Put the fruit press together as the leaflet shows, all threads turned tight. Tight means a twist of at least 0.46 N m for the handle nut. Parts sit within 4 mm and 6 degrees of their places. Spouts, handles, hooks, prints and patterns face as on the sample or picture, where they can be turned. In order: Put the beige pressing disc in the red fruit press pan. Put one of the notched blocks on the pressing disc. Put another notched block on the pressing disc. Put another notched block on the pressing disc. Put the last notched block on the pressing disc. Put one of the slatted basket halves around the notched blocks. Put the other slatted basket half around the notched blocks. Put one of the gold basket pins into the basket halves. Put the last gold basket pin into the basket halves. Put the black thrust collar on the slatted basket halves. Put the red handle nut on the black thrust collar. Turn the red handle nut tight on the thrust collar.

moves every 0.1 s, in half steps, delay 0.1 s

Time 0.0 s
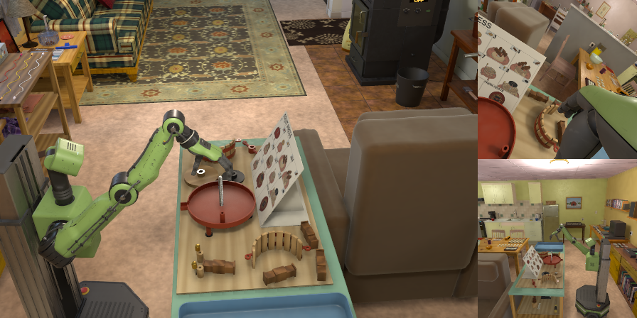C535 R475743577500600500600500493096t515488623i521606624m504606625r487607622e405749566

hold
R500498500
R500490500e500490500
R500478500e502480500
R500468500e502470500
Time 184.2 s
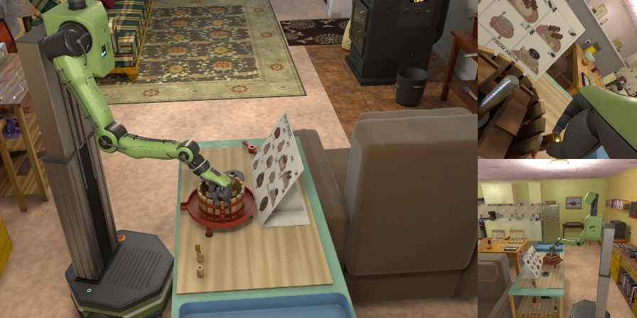C535 R482784588502596472599494489003t516534624i516560625m506545562r489543555e386734622

hold
hold
hold
R497498503
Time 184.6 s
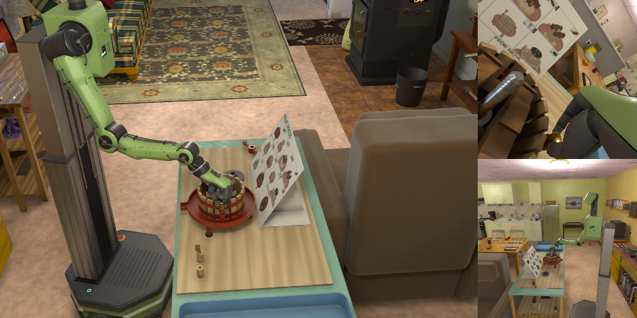C535 R482786588502596472599494489003t515534623i516560625m507545562r489543555e386734622

hold
R498498504
hold
hold
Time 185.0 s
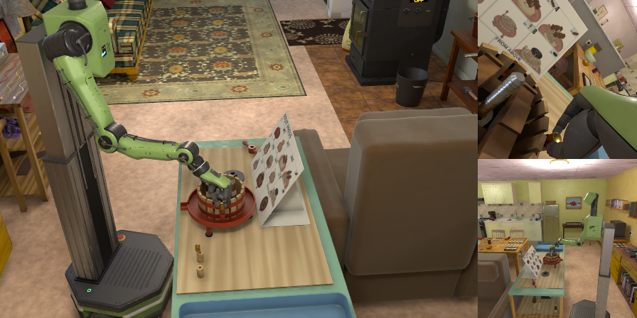C535 R482785589503596472599494489003t515534623i516560625m507545562r489543555e386735622

hold
Rt501514496i503486495
Rt500499500i500499500
Rt500499500i500501500
Rt500498500i499503500
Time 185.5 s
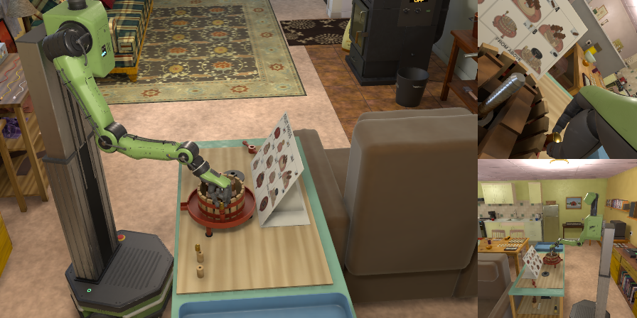C535 R482785589503596472599494489005t515533624i516561625m507545562r489543555e386735622

Rt500497500i499503500
Rt500494500i499505500m500500502r500499502
Rt500495500m500497504r500499505
Ri500503500m500499505r500499506
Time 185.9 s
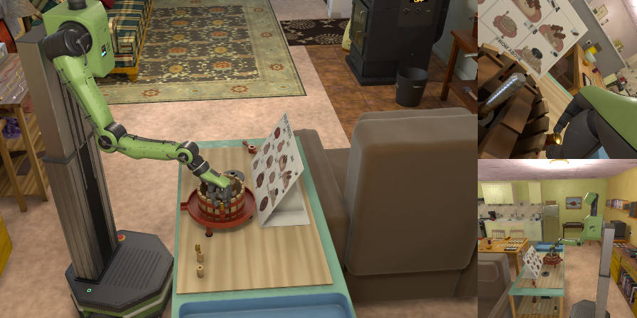C535 R481785589502596472599494489013t515528624i515566625m507545563r489543557e386735622

Rm500499508r501499505
Rr501499505
Rm500500505r500499504
Rt500500501r500499503
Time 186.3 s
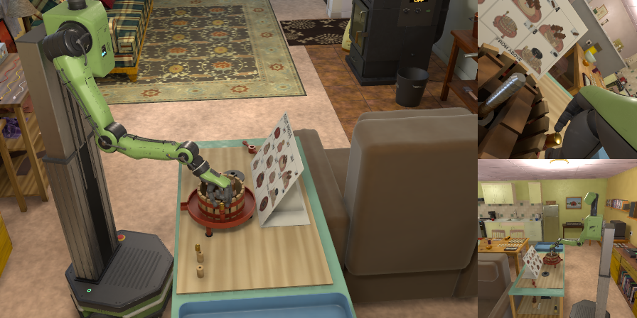C535 R481785589502596472599494489014t515526624i515568625m507543571r490541563e386735622

Rm500500502
hold
hold
R499478499t500497500i500503500
R497462494500504500500
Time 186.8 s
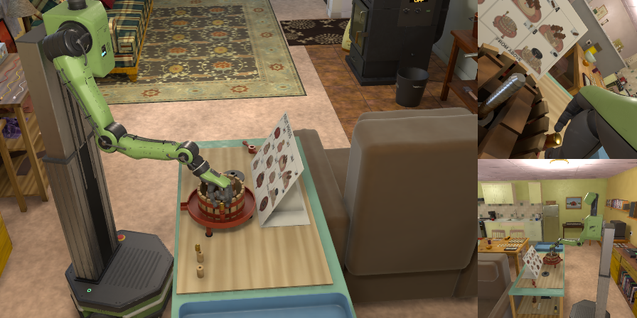C535 R481785589502596472599494489015t515526625i515568625m507543574r490540566e386735622

R485474475503512500500
R470502456508522500500
R458528443510530499500
R453542440511534498500
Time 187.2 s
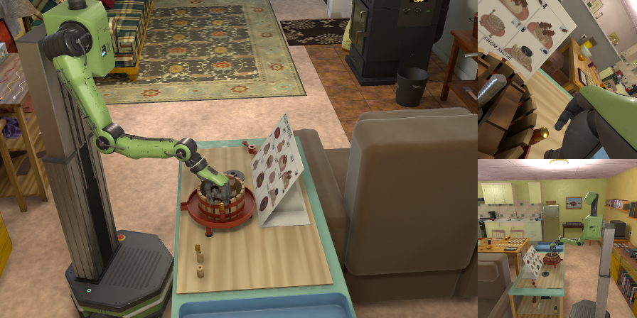C535 R478781584500597474598495481019t515523625i515571625m507543574r490540566e384735619

R447546440513534496500
R446544441512534495500
R450538440510534493500
R455536440509532492500
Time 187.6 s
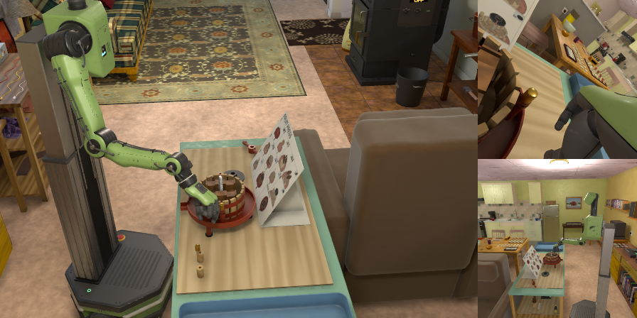C535 R468790572498599483590495457019t515523625i515571625m507543574r490540566e377735613

R467532446509526492500
R477530461504520493500
R488518478504510496500
hold
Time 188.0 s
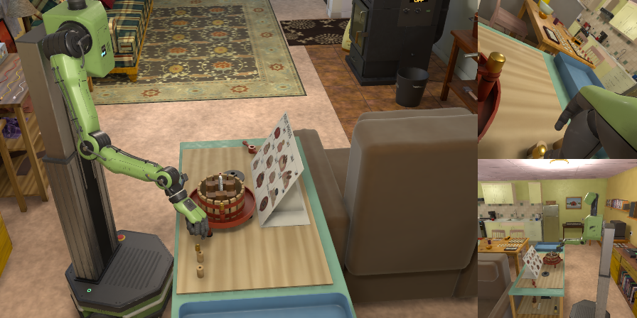C535 R460798561501599490579493439019t515523625i515571625m507543574r490540566e374733607

R501498499500500500500
R500498500
hold
hold
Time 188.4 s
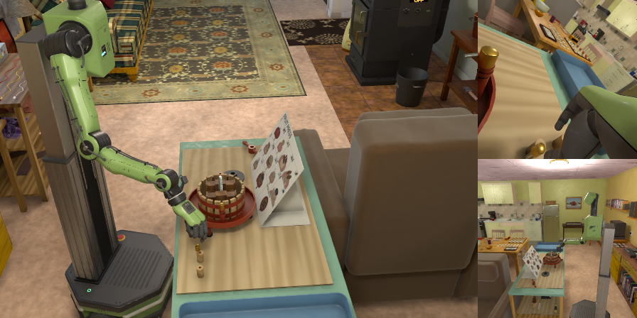C535 R460798561501599490579493439019t515523625i515571625m507543574r490540566e374733607

R501518499500498500500
R501536499500496500500
R503544500500496500500
R503538500500496500500
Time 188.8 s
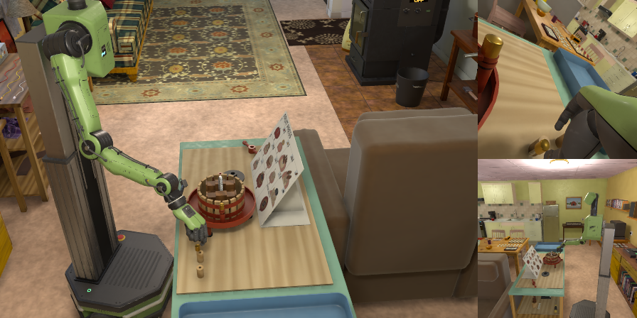C535 R461804561501599490580493440019t515523625i515571625m507543574r490540566e377733608

R500532500500496500500
R500522500
R499512501
R500504500
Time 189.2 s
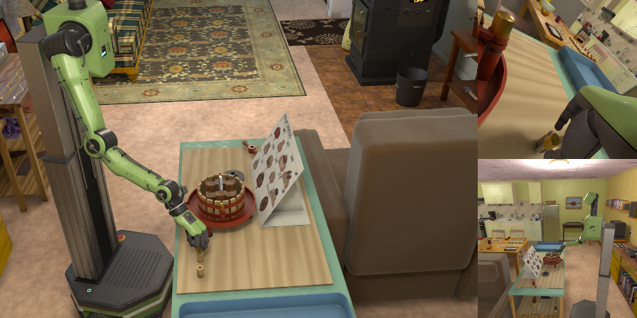C535 R461809561501599490581493442019t515523625i515571625m507543574r490540566e380732608

hold
Rt501506500i500496500
Rt501507500i500495500
Rt500507500i500495500
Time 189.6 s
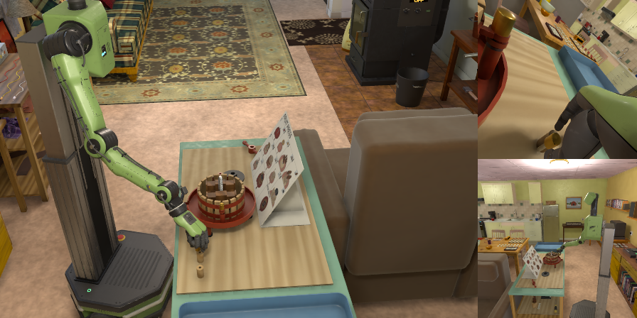C535 R461809561501599490581493442015t515526625i515569625m507543574r490540566e380732608

Rt500505500i500495500
Rt500505500i500495500
Rt500501500i500495500
Ri501494500
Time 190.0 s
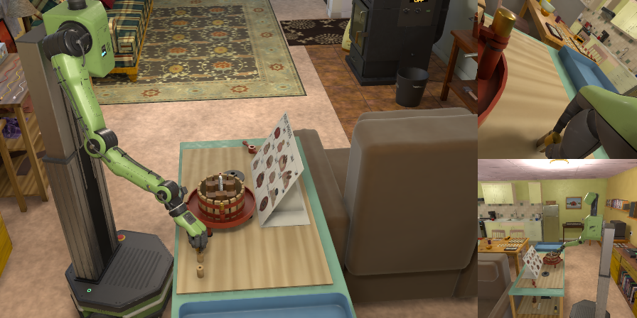C535 R461809561501599490581493442007t515531625i515563626m507543574r490540566e380732608

R500500500i501494500
Rt500507498i500495498
Rt502519494i502486494m500500498r500500498
Rt503530488i504477489m500500497r500500497
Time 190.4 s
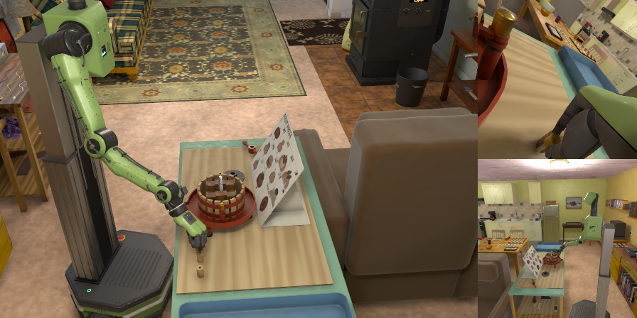C535 R461809561501599490581493442004t515532625i516559625m507543574r490540565e380732608

Rt503531487i505473487m500500497
Rm500500497r500500497
Rt505528488i502472486m500500497r500500497
Rt507529488m500500497
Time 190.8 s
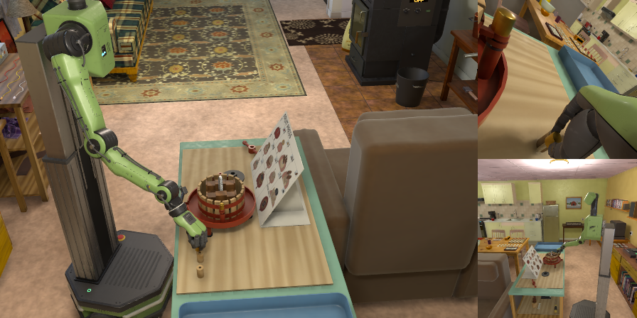C535 R461809561501599490581493442002t512534624i517559625m507543569r490540561e380732608

Rm500500497r500500497
hold
Rt508529488m500500497r500501497
hold
